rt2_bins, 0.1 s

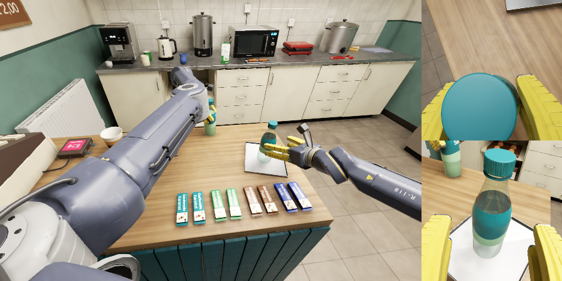R 690 99 132, 53 74 -42, 82 -58 0, 88. L 767 452 107, 20 -53 -82, -94 -35 -1, 57. Camera 93 44 596, 66 40 -63, 52 -85 0

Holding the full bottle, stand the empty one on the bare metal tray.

0 121 118 136 128 128 128 52 128 128 128 128 128 128 52
